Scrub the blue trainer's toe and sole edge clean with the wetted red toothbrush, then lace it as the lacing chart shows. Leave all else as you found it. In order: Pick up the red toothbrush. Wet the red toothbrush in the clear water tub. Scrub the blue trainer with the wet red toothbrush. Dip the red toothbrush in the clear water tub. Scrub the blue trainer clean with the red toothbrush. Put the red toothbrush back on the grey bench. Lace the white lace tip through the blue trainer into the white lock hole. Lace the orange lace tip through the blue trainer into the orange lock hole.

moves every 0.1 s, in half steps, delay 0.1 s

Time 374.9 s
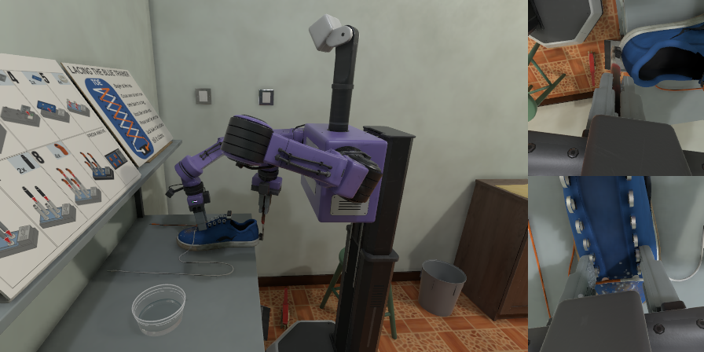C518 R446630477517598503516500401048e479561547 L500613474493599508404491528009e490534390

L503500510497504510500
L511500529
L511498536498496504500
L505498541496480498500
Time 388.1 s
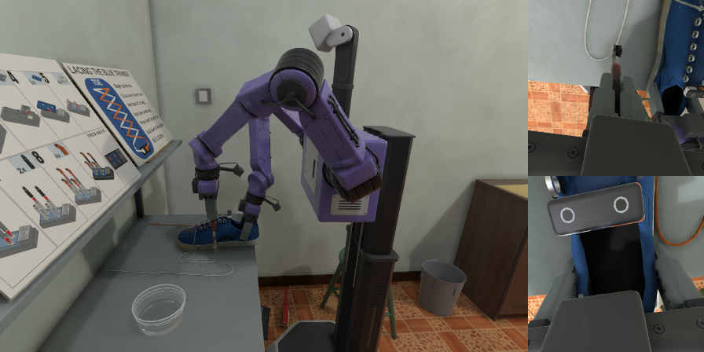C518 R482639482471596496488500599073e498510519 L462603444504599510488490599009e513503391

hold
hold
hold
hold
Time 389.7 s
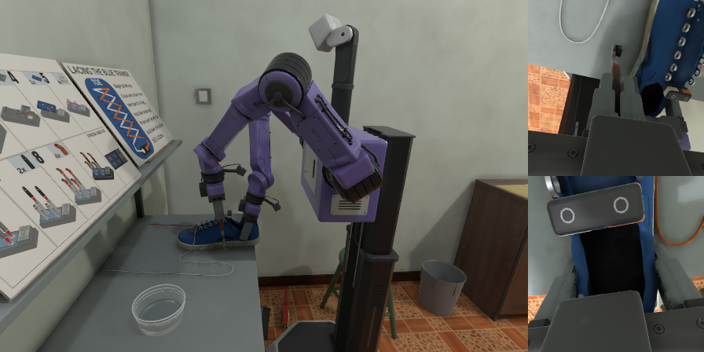C518 R482639482471596497488500599073e498510519 L466608453510599512478490597009e508505398

L513528545503500488500
L506520540
L498510531502502496500
L486504518501512504500
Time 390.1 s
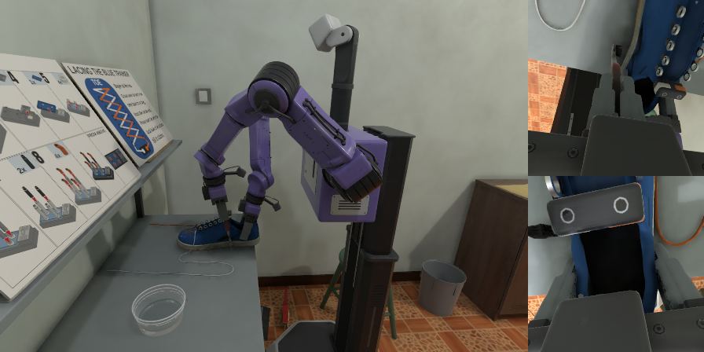C518 R482639482471596497488500599073e498510519 L468613461517598514477490597009e503509403

L474500504502520513500
L455498493499518523500
L439498487497510530500e506492505
L422498484497504530500
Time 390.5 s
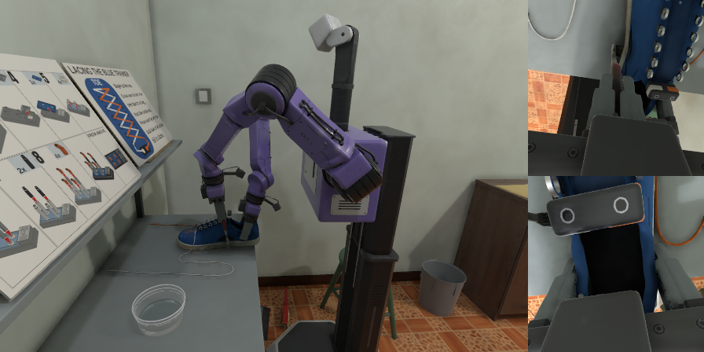C518 R482639482471596497488500599073e498510519 L464613463513598512486489599009e502509405

L408498482497502524500
L403500481499510516500
L407502483501522509500
L415500487500532510500
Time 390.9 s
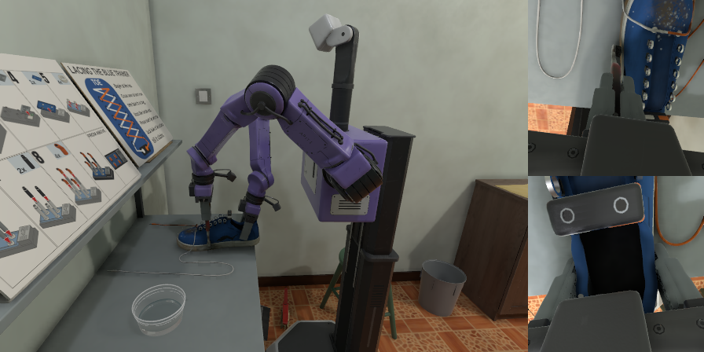C518 R482639482471596497488500599073e498510519 L451613460499599510491490599009e501511406

L428502492502538516500
L444502498500548520500
L460502502502548520500
L483502500501510509500e497506490
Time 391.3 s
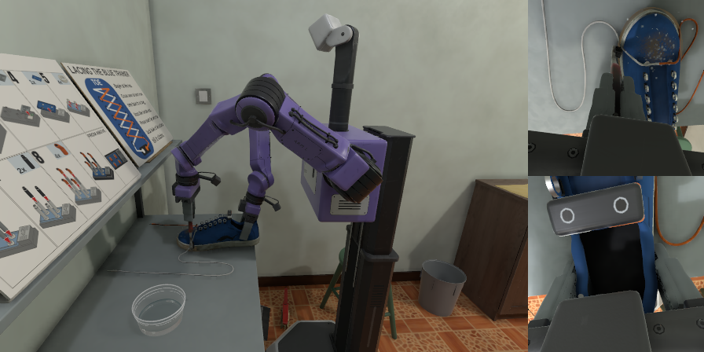C518 R482639482471596497488500599073e498510519 L438613458495599510513491599009e496516405

L504500499504466495500
L524500500503446483500
L536500502501450477500
L541502502502462482500
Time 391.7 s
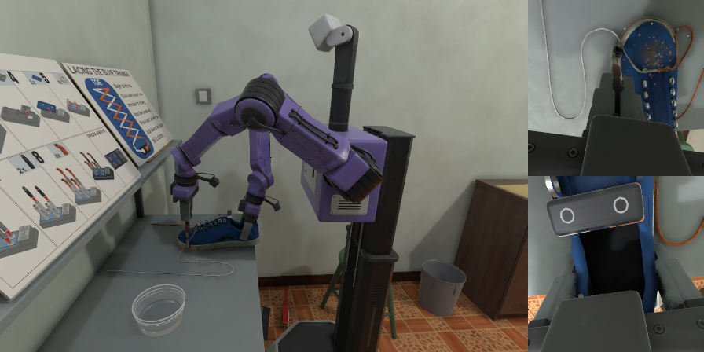C518 R482639482471596497488500599073e498510519 L438613458493599511507490599009e496516405

L538500505500472490500
L536502509500494497500
L535502512501514502500
L548502515501520502500
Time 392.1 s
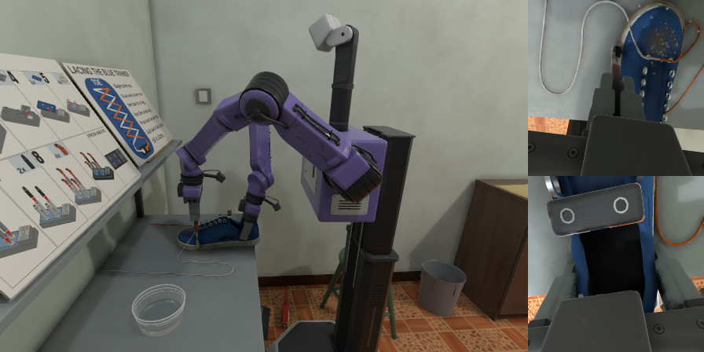C518 R482639482471596497488500599073e498510519 L444612459498600510489490599009e499513407

L563500519502512499500
L572500522505504489500
L572502522506500481500e504498485
L567504521509500474500
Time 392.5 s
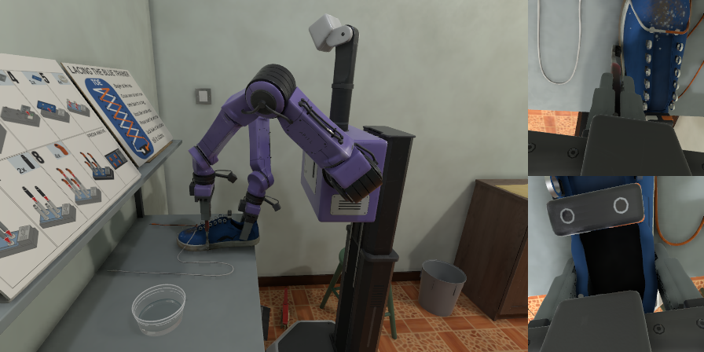C518 R482639482471596497489500599073e498510519 L454613461499600509497491600009e502509407

L558504520509498471500
L549504517508482470500
L539504514505464472500
L516502508500450483500
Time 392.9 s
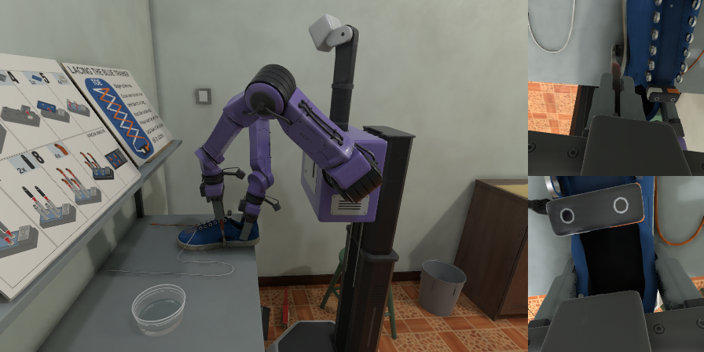C518 R482639482471596497489500599073e498510519 L465613463512599510492491599009e501510406

L492498503496446498500
L468496496495460511500
L448496493496478522500
L434498491498492528500e510490510
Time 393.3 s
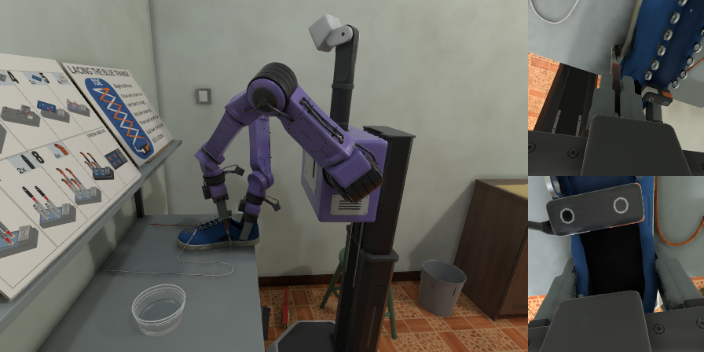C518 R482639482471596497489500599073e498510519 L466613464515598511465494594009e503508409

L426500486499498530500
L418500485502500523500
L416498486503504515500
L424498490501524509500
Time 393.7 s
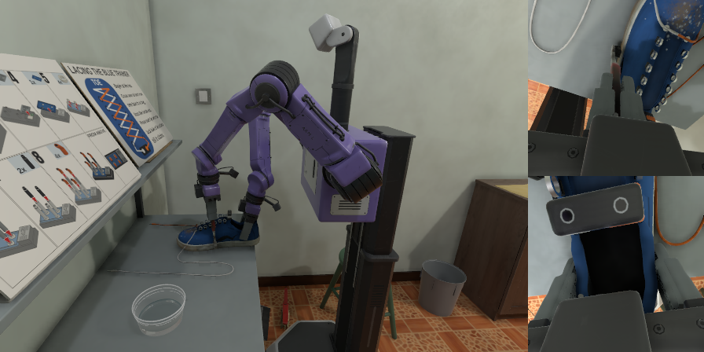C518 R482639482471596497489500599073e498510519 L456613461500600510464491593009e504507411

L439502494503544508500
L462500498505542506500
hold
hold
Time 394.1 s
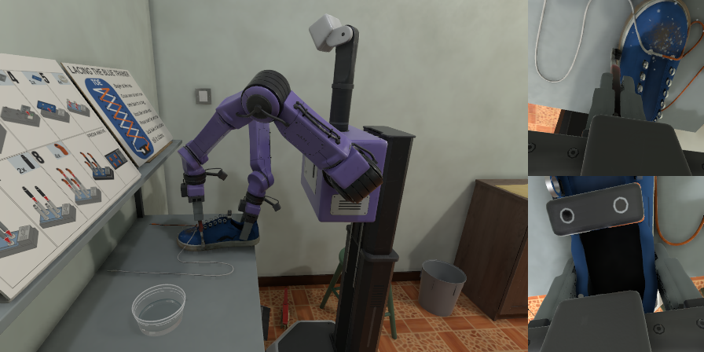C518 R482639482471596497489500599073e498510519 L446613459501600509481492598009e499513409

hold
L491500504
hold
L498500504503502510500
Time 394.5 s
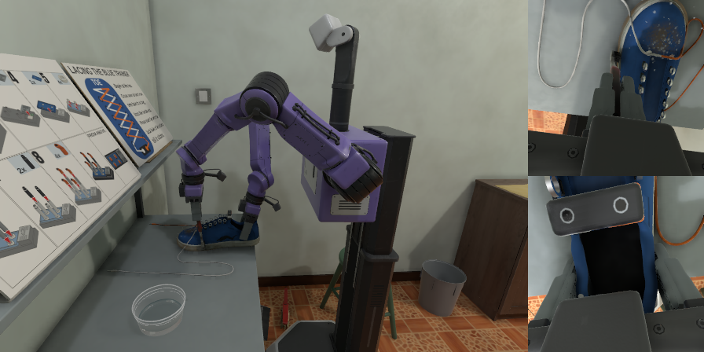C518 R482639482471596497489500599072e498510519 L445613459501600509485491599009e498513409

L510498503501506519500
L529496506502508520500
L551496513503504515500
L566498517503502500500e529470496
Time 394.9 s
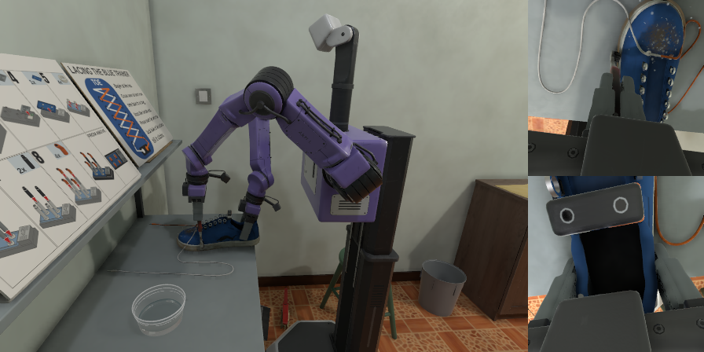C518 R482639482471596497489500599072e498510519 L447612459492599508489491599009e502509410

L574502521505500487500e513488483
L570504519507500475500e499504474
L563504519509500471500e489512474
L555504515509496471500e486516473
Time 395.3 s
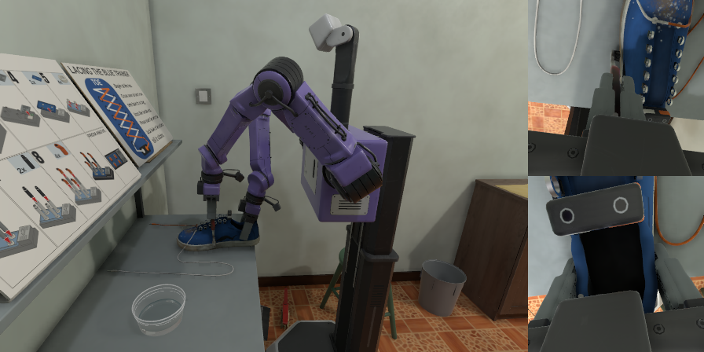C518 R482639482471596497489500599072e498510519 L458612462495600508489491599009e506505410

L547504513507486473500
L529504509502466479500
L505500504497446490500
L479498498492442503500
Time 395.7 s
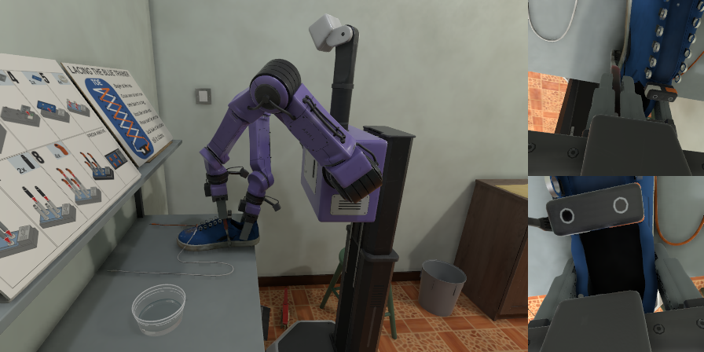C518 R482639482471596497489500599072e498510519 L467613464509599511480491598009e504507408

L459496495494460516500
L444498491496480525500
L432498487499494530500
L423498486500498527500
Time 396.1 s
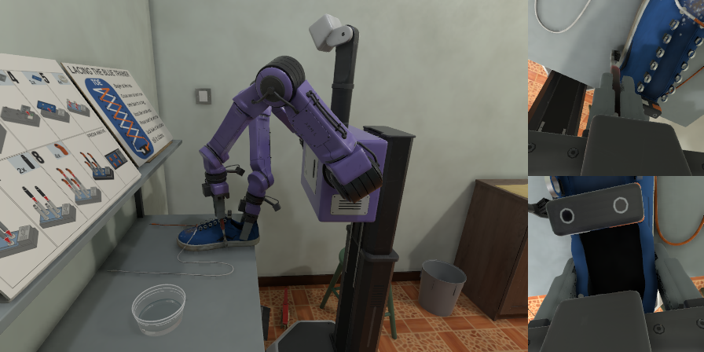C518 R482639482471596497489500599072e498510519 L463612463503600507456495590009e507504414

L418500485
L417500488501520512500
L420502491501558509500e453544452
L447500494501572509500
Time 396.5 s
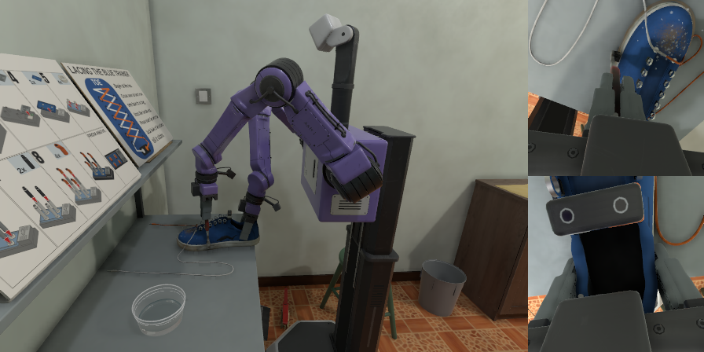C518 R482639482471596497489500599072e498510519 L450612460492600506459491591009e506505416

L487500499504552509500
L529502506
L559500514
L574502521504502495500
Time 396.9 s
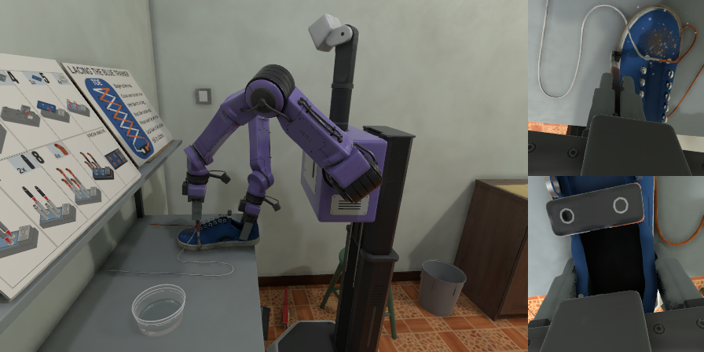C518 R482639482471596497489500599072e498510519 L446612459490599509489490599009e502509409

L577502521506500484500
L571504520507500475500
L564504518508500470500
L556504516508494470500
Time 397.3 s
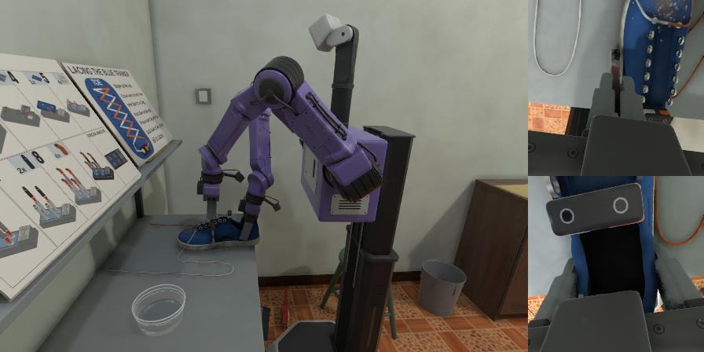C518 R482639482471596497489500599072e498510519 L458612462495599509489491599009e506505410

L547504513507484473500
L529502509502466479500e494506499
L505502504497446490500e506494518
L480500497494442502500
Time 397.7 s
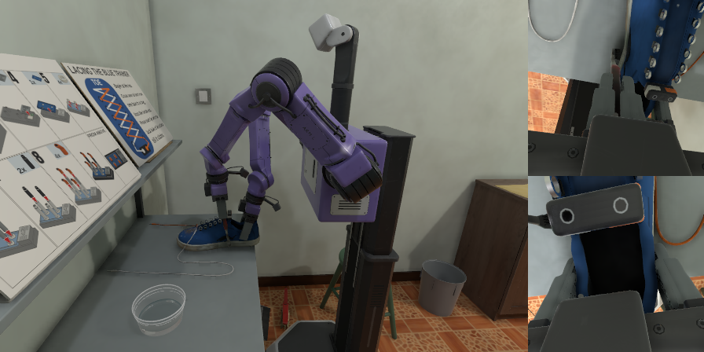C518 R482639482471596497489500599072e498510519 L467613464509599510480492598009e505506409

L461498494494458516500
L444496491496480525500
L435498488498492528500
L423498486499498526500
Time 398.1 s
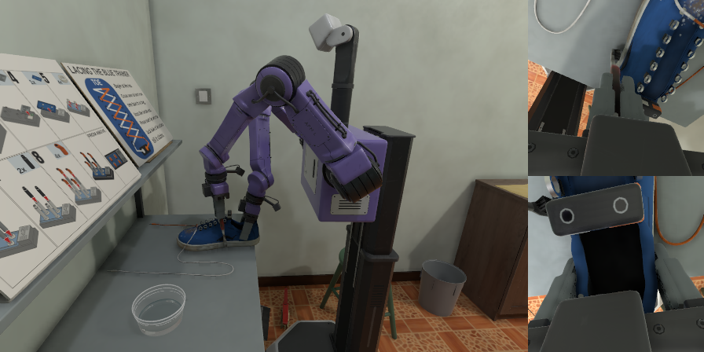C518 R482639482471596497489500599072e498510519 L463612463502600507456494590009e507504414

L418500485
L417500488501520512500
L421502490504558509500e455544451
L448502496504572509500e464538442
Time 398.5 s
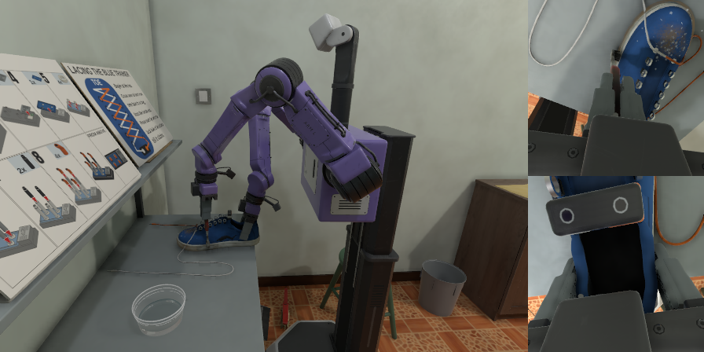C518 R482639482471596497489500599072e498510519 L450612460493600505459492591009e506505416

L487502499504554509500e487514458
L529502506e514486482
L559500514503506505500e529470499
L576500520504500495500e528474497
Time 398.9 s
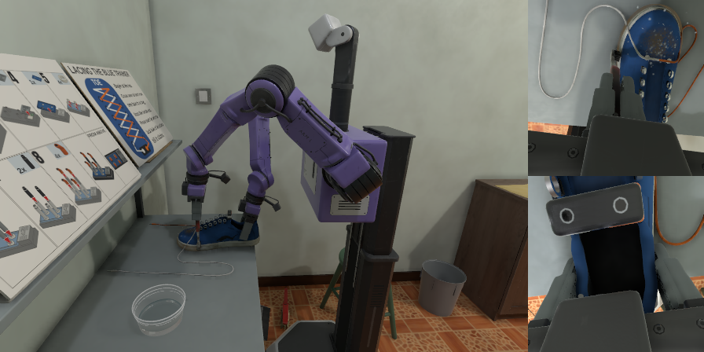C518 R482639482471596497489500599072e498510519 L446612459490599508490491599009e502509410

L577502521506498484500e513488488
L571504520507498475500
L564504518508500470500
L557504518506494471500
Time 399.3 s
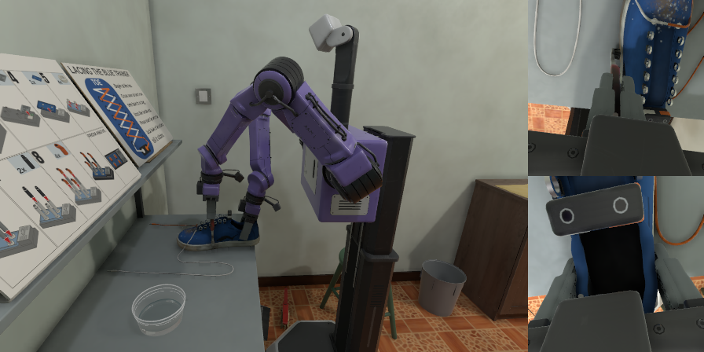C518 R482639482471596497489500599072e498510519 L458612462495599509489490599009e506505409

L549504514507484473500
L531504509505466479500
L507502503499446488500
L482498498494442502500
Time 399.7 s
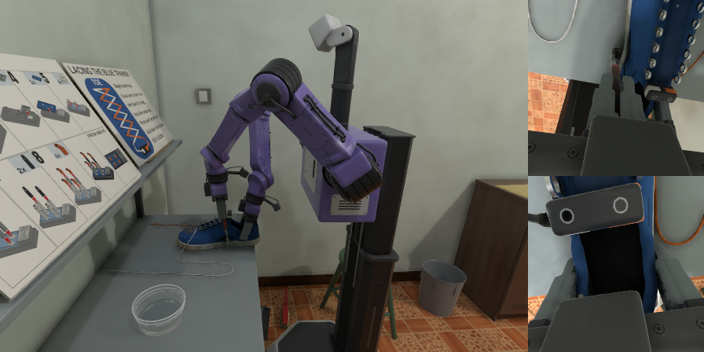C518 R482639482471596497489500599072e498510519 L466613464509599510480492598009e505506409

L459496495493458515500
L444496491496478525500
L433498486498492528500e510490517
L425500485500498527500e499500508
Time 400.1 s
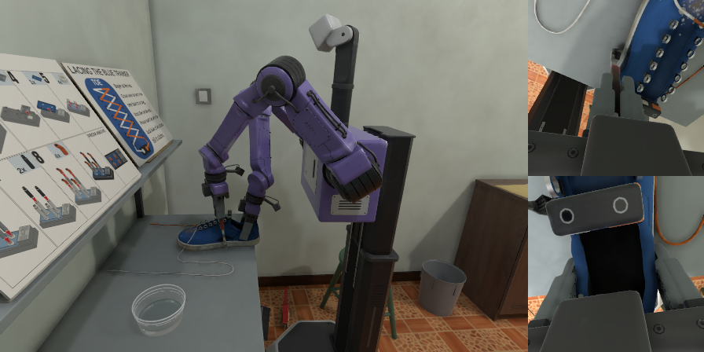C518 R482639482471596497489500599072e498510519 L462612463503600507457495590009e508504415

L420500484
L422502487501518512500
L433502492503550508500
L452502498503562508500
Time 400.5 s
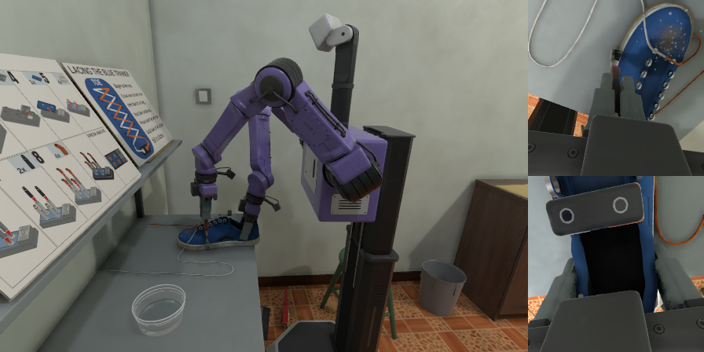C518 R482639482471596497489500599072e498510519 L450612460492600506459491591009e505505416

L470500499502544506500
L486500500503520505500
hold
hold
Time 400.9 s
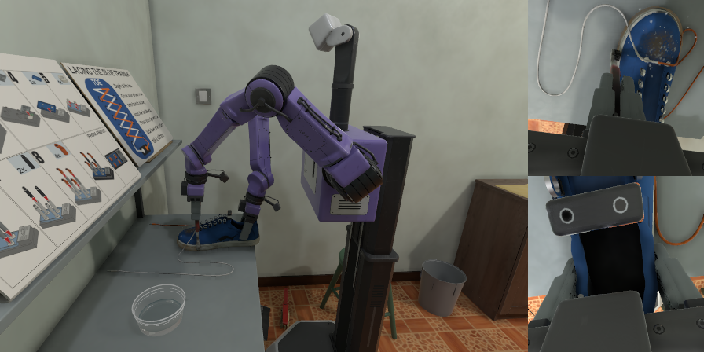C518 R482639482471596497489500599072e498510519 L444612459492599508485491599009e501509411

L498502504
L500502503504500502500
L509498506504506502500
L523496508504512499500
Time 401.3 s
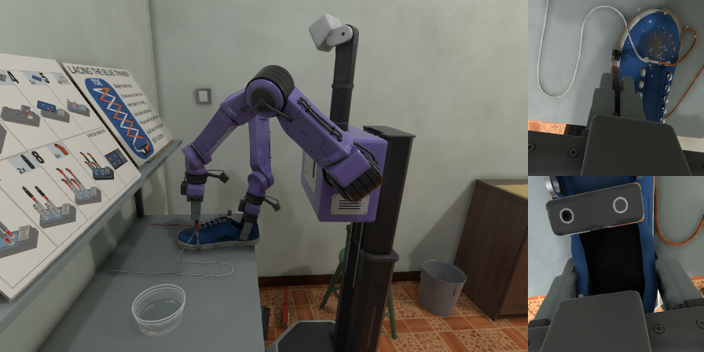C518 R482639482471596497489500599072e498510519 L444612459491599508486491599009e501509411

L545496512
L566498517
L576502520506502488500e517486483
L574502521508500480500e506498478
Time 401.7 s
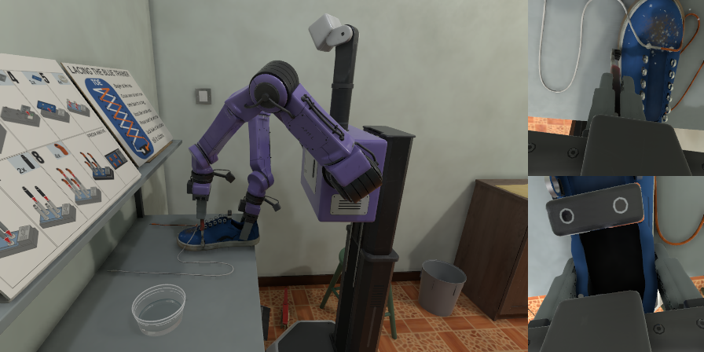C518 R482639482471596497489500599072e498510519 L450611460491599508492491599009e504506411

L568504520507500473500e492510471
L560504518509498469500
L553504516508488470500
L542504514506474474500
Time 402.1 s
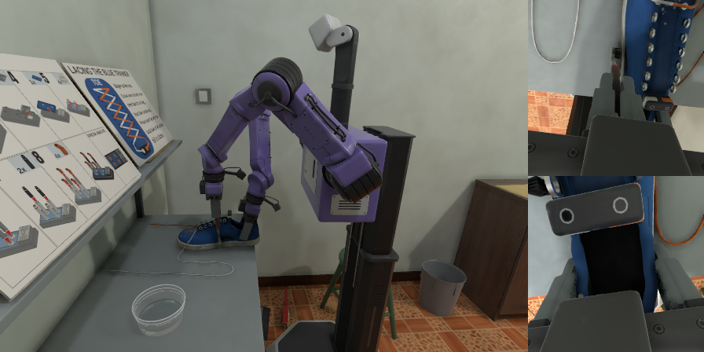C518 R482639482471596497489500599072e498510519 L462612463503600510490491599009e505506408

L517502507501454484500
L493500500497440495500
L470498497494450509500
L453496492496470522500
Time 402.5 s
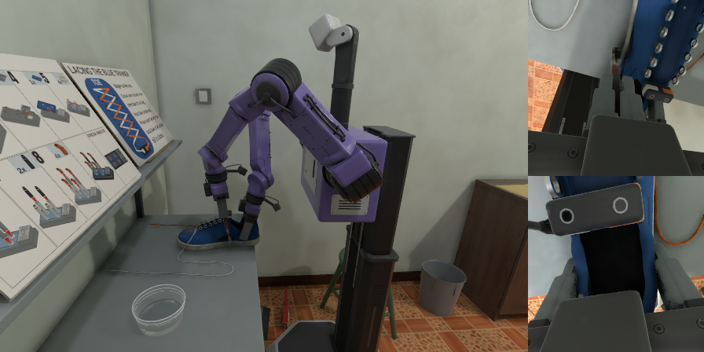C518 R482639482471596497489500599072e498510519 L467612464512599510469494595009e505506410

L439498490498488528500
L429498487499496530500
L421500486501498522500
L416498486500506514500e475522493
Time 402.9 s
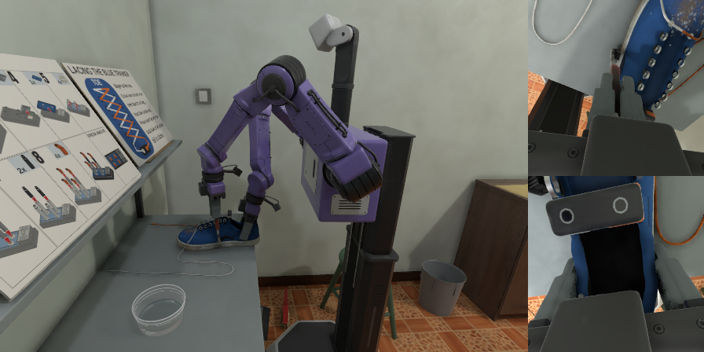C518 R482639482471596497489500599072e498510519 L458612462498600508458492590009e508503415

L419500489501536509500
L431502493504566509500
L469502498504562509500
L510502503504540509500
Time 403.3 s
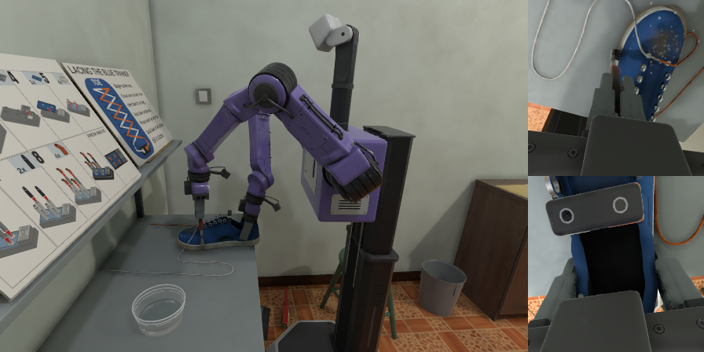C518 R482639482471596497489500599072e498510519 L446611460494600507475492596009e502509413

L547500511
L569500517504504499500
L576502520506500488500
L574502521508498480500e505496479
